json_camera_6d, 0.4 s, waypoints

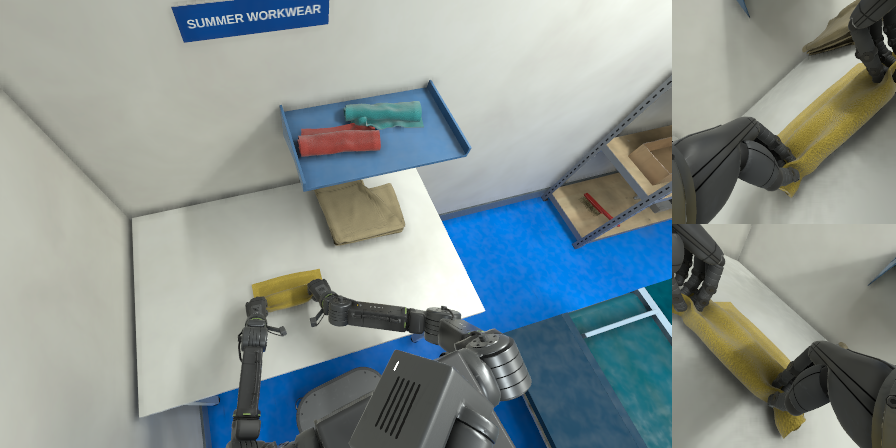R -83 242 1211, -23 35 91, -45 -86 22, 6, tips 13 26 106, 18 43 106, 3 45 106, -11 41 103, -23 40 92. L -243 284 1180, -4 29 96, 19 94 -28, 4, tips 13 -27 105, 18 -44 106, 4 -43 106, -10 -39 103, -24 -40 92. Base. Camera 1214, 6 -47 -88
{"right": {"position": [-0.083, 0.242, 1.211], "rotation": [-0.862, 0.359, -0.357, -0.452, -0.864, 0.223], "gripper": 0.006, "thumb": [0.013, 0.026, 0.106], "index": [0.018, 0.043, 0.106], "middle": [0.003, 0.045, 0.106], "ring": [-0.011, 0.041, 0.103], "little": [-0.023, 0.040, 0.092]}, "left": {"position": [-0.243, 0.284, 1.180], "rotation": [0.981, -0.171, 0.093, 0.191, 0.940, -0.282], "gripper": 0.004, "thumb": [0.013, -0.027, 0.105], "index": [0.018, -0.044, 0.106], "middle": [0.004, -0.043, 0.106], "ring": [-0.010, -0.039, 0.103], "little": [-0.024, -0.040, 0.092]}, "base": [0.000, 0.000, 0.000]}

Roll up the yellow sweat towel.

{"right": {"position": [-0.082, 0.237, 1.209], "rotation": [-0.872, 0.340, -0.351, -0.448, -0.843, 0.296], "gripper": 0.000, "thumb": [0.014, 0.047, 0.099], "index": [0.017, 0.031, 0.101], "middle": [0.004, 0.039, 0.104], "ring": [-0.010, 0.037, 0.101], "little": [-0.023, 0.041, 0.092]}, "left": {"position": [-0.243, 0.279, 1.176], "rotation": [0.979, -0.181, 0.093, 0.202, 0.915, -0.349], "gripper": 0.000, "thumb": [0.014, -0.046, 0.099], "index": [0.017, -0.035, 0.102], "middle": [0.004, -0.038, 0.103], "ring": [-0.010, -0.038, 0.102], "little": [-0.023, -0.041, 0.092]}, "base": [0.000, 0.000, 0.000]}
